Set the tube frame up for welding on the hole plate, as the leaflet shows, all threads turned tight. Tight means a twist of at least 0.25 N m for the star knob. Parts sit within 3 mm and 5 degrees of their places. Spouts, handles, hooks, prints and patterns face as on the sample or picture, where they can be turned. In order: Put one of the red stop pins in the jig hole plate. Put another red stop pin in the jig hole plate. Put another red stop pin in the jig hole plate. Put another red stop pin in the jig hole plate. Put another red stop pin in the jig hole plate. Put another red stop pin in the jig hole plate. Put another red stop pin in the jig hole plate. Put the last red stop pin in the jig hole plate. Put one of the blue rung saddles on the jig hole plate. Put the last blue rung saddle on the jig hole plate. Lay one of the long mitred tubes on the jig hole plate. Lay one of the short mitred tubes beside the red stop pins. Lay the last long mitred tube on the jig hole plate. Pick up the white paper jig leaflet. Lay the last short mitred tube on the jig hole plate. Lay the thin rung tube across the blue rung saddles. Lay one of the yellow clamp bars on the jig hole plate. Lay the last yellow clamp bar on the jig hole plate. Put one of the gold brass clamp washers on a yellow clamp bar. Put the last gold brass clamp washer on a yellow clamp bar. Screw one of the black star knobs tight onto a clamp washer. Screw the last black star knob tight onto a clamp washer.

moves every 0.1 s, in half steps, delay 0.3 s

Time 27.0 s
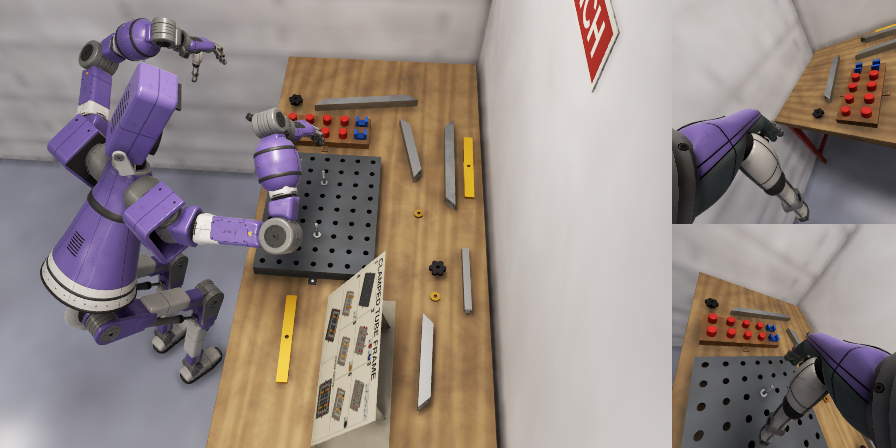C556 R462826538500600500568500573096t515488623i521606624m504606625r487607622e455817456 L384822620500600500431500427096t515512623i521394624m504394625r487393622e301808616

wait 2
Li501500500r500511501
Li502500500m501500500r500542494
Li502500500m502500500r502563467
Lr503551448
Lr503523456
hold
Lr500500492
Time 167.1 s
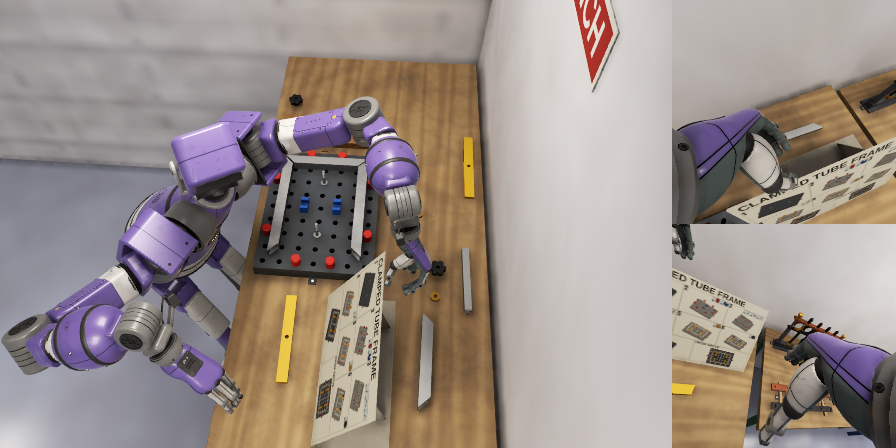C556 R431793351500600500589500454096t515488623i521606624m504606625r487607622e342778365 L525808410452581468413451508034t515478624i524429625m506429625r490460566e508767499

L492514476
L497510492
hold
L500500500
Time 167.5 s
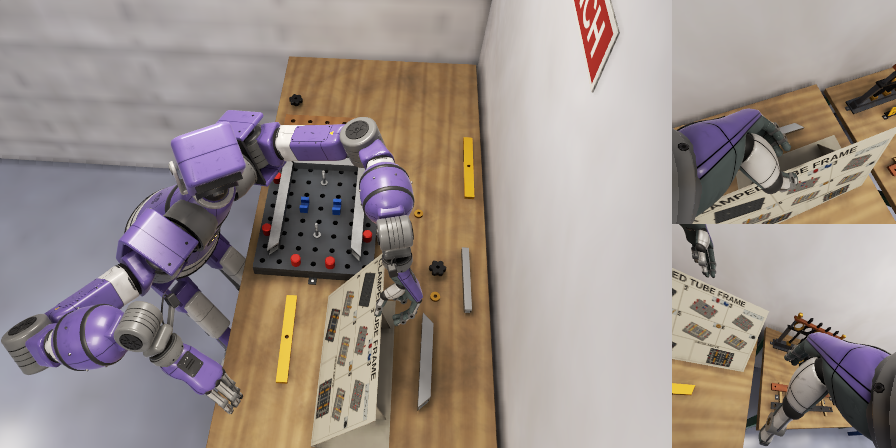C556 R431793351500600500589500455096t515488623i521606624m504606625r487607622e342777365 L521811397450580466414450508034t515478624i524429625m506429625r490460566e507768490

hold
L500502500t500497500i500502500m500503500
L494510500t500495500i500505500m500505500
L490518501500498502500t500495500m500505500
L483528493t500496500i500505500m500505500
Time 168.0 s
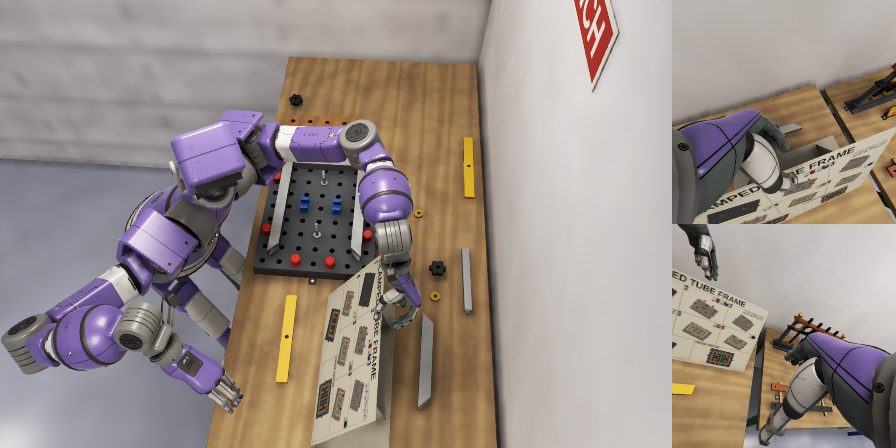C556 R431793351500600500589500455096t515488623i521606624m504606625r487607622e342777365 L521812396451580465414450508031t515476624i524430625m506430625r490460566e507768489

L479534487500498500500t500496500i500505500m500505500
L479536485t500496500i500505500m500505500
L483526487t500496500i500505500m500505500
L487520491t500496500i500505500m500505500
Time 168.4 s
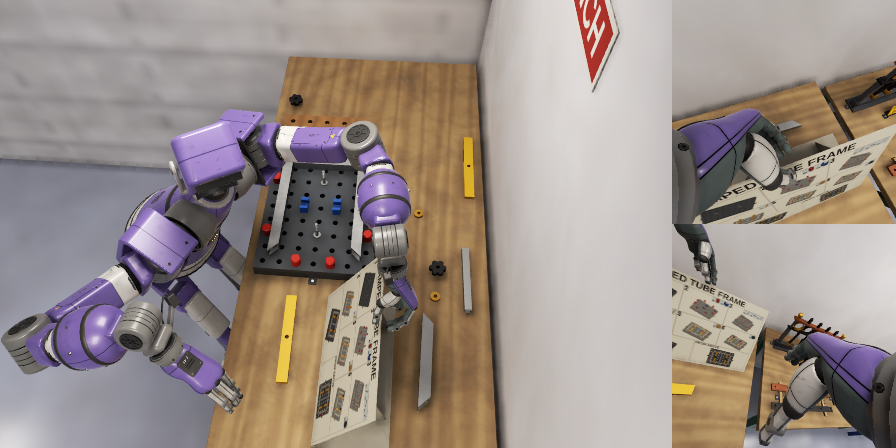C556 R431793351500600500589500454096t515488623i521606624m504606625r487607622e342777365 L517818395451580465414450507019t515471624i524436625m506437625r490460566e507770489

L494512494t500496500i500505500m500505500
Lt500496500i500505500m500505500
Lt500496500i500505500m500506500
Lt500496500i500506500m500506500
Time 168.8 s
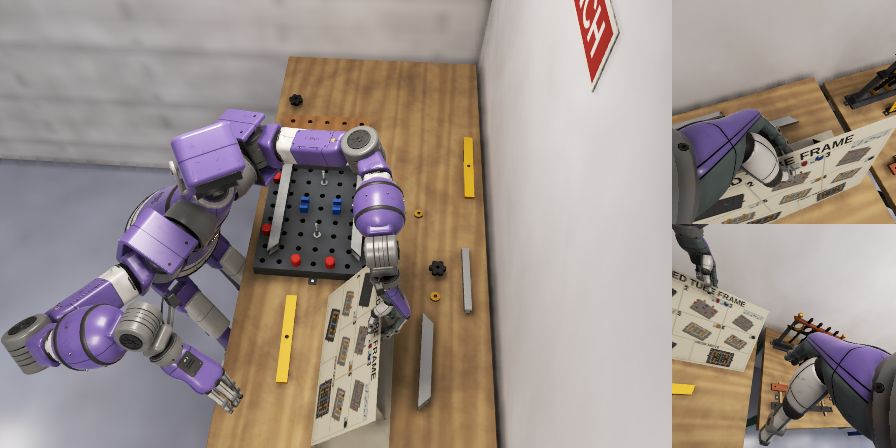C556 R431793351500600500589500455096t515488623i521606624m504606625r487607622e342777365 L515821393451580465414450507010t515467624i524442625m506442626r490460566e507772488

Lt500496500i500505500
Lt500499499i500501499m500501499
Lt501487495i498506497m499506496r500500499
L498492500t503474488i497511494m499512492r500500497
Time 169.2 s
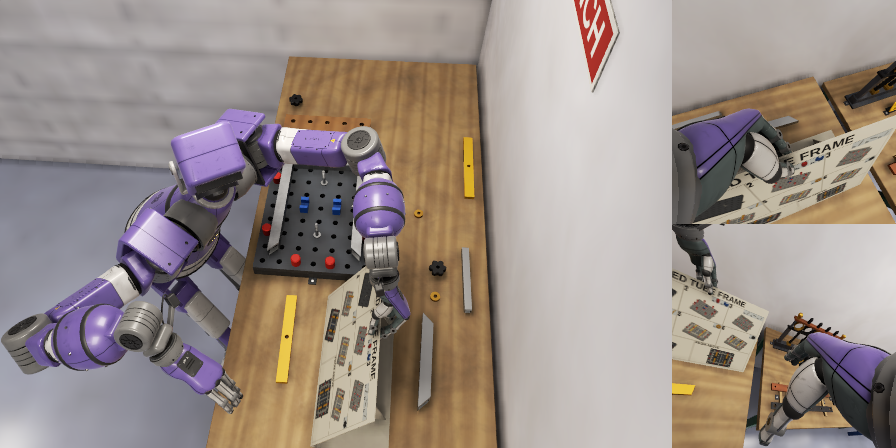C556 R431793351500600500589500455096t515488623i521606624m504606625r487607622e342777365 L515822393451580465414450507001t515463625i524448626m507448626r490460566e507772487

L500482500t504466483i496515493m498516491
L500468500t504468484i496515493m497516491r500500497
L500458500r500500497
L500450500e490472499
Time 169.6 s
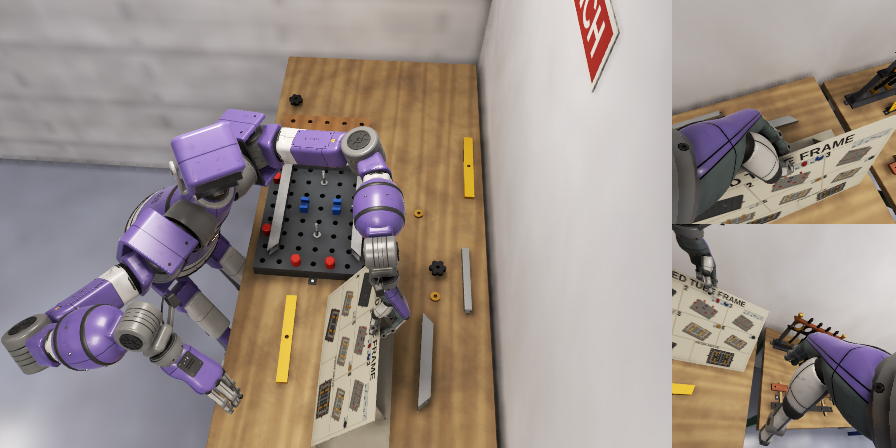C556 R431793351500600500589500455096t515488623i521606624m504606625r487607622e342777365 L515820393451580465414450507000t516461624i524449625m509449625r490460564e507771487

L500446500t505468483r500500497
L500454500
L500468502i496513494r500499497
L503472508
